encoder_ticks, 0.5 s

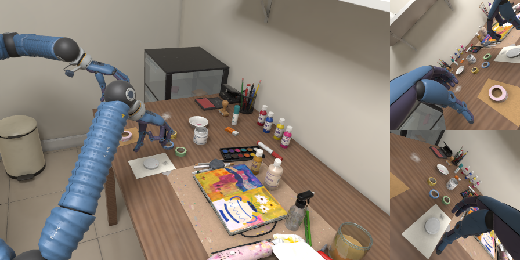R joints 68 31 -39 104 40 -96 36, 825 -171 865, 1 0 -100, 99 12 1, 82, tips 15 -7 141, 24 90 142, 6 90 142, -9 32 70. L joints 92 48 -73 118 46 -70 57, 772 130 915, 28 -8 -96, -93 25 -29, 79, tips 15 6 142, 23 -89 142, 6 -89 142, -10 -90 138. Torso joints 207. Camera 561 -952 1453, 41 74 -53, 90 -43 10
2827,2402,1599,3227,2506,955,2459,82,15,-7,141,24,90,142,6,90,142,-9,32,70,3093,2592,1222,3391,2571,1246,2698,79,15,6,142,23,-89,142,6,-89,142,-10,-90,138,207

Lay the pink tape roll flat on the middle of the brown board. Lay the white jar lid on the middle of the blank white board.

2846,2433,1634,3263,2552,908,2453,85,15,-9,141,24,92,142,6,91,142,-9,32,70,3093,2592,1222,3391,2571,1246,2698,79,15,6,142,23,-88,142,6,-88,142,-10,-90,138,207
